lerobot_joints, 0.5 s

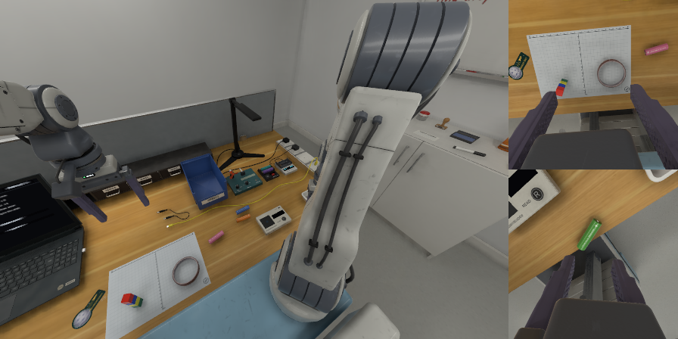R joints 54 13 138 -4 38 -10, 418 -388 886, -12 10 -99, -65 -76 0, 40. L joints -13 2 111 0 67 13, 599 112 1055, 0 0 -100, 0 -100 0, 80. Torso joints 652. Camera 233 -42 1401, 64 -37 -67, -50 -87 0
{"right_j1.pos": 53.6, "right_j2.pos": 13.5, "right_j3.pos": 137.6, "right_j4.pos": -3.7, "right_j5.pos": 38.0, "right_j6.pos": -10.2, "right_grip.pos": 50, "left_j1.pos": -12.9, "left_j2.pos": 1.7, "left_j3.pos": 111.4, "left_j4.pos": 0.0, "left_j5.pos": 66.9, "left_j6.pos": 12.9, "left_grip.pos": 100, "t1.pos": 652.4}

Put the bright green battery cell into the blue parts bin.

{"right_j1.pos": 58.0, "right_j2.pos": 27.4, "right_j3.pos": 137.8, "right_j4.pos": 2.3, "right_j5.pos": 29.3, "right_j6.pos": 2.9, "right_grip.pos": 50, "left_j1.pos": -12.9, "left_j2.pos": 1.7, "left_j3.pos": 111.4, "left_j4.pos": 0.0, "left_j5.pos": 66.9, "left_j6.pos": 12.9, "left_grip.pos": 100, "t1.pos": 652.4}
